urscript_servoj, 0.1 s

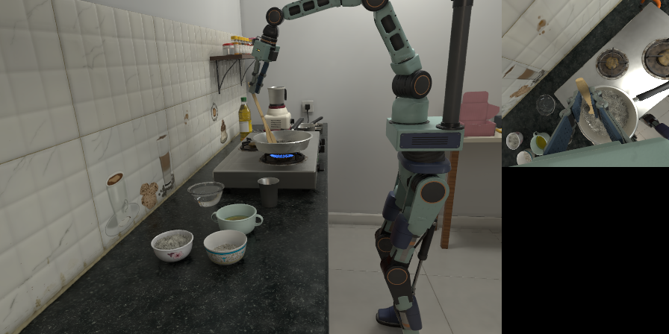R joints -32 24 -32 81 7 58 -151, 637 58 387, 35 -9 -93, -45 -89 -8, 20. Torso joints 444. Base. Camera 333 1489 501, 22 -93 -29, -97 -21 -6
servoj([-0.5627, 0.4254, -0.5668, 1.4104, 0.1259, 1.0095, -2.6291])
rq_move(218)
set_torso([0.444])
set_base([0.000, 0.000, 0.0000])

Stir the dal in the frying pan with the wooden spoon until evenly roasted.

servoj([-0.5993, 0.4318, -0.6163, 1.4171, 0.0721, 0.9748, -2.6611])
rq_move(255)
